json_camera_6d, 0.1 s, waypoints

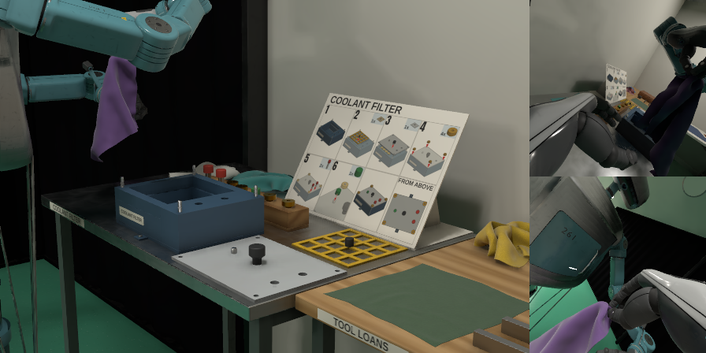R -352 -298 1803, -47 83 30, -86 -51 5, 0, tips 16 42 123, 21 55 125, 4 53 124. L -376 -165 1952, 0 55 -83, -100 1 1, 57, tips 15 -11 125, 21 -83 125, 4 -83 125. Base. Camera 511, 0 -97 -24
{"right": {"position": [-0.352, -0.298, 1.803], "rotation": [-0.190, 0.237, -0.953, -0.861, -0.507, 0.046], "gripper": 0.000, "thumb": [0.016, 0.042, 0.123], "index": [0.021, 0.055, 0.125], "middle": [0.004, 0.053, 0.124]}, "left": {"position": [-0.376, -0.165, 1.952], "rotation": [-0.013, -0.834, -0.551, -1.000, 0.010, 0.008], "gripper": 0.057, "thumb": [0.015, -0.011, 0.125], "index": [0.021, -0.083, 0.125], "middle": [0.004, -0.083, 0.125]}, "base": [0.000, 0.000, 0.000]}

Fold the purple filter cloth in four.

{"right": {"position": [-0.362, -0.297, 1.797], "rotation": [-0.091, 0.237, -0.967, -0.877, -0.478, -0.035], "gripper": 0.000, "thumb": [0.017, 0.053, 0.119], "index": [0.021, 0.046, 0.122], "middle": [0.004, 0.052, 0.123]}, "left": {"position": [-0.349, -0.174, 1.932], "rotation": [-0.037, -0.861, -0.507, -0.993, -0.027, 0.119], "gripper": 0.060, "thumb": [0.015, -0.010, 0.125], "index": [0.021, -0.082, 0.125], "middle": [0.004, -0.084, 0.125]}, "base": [0.000, 0.000, 0.000]}
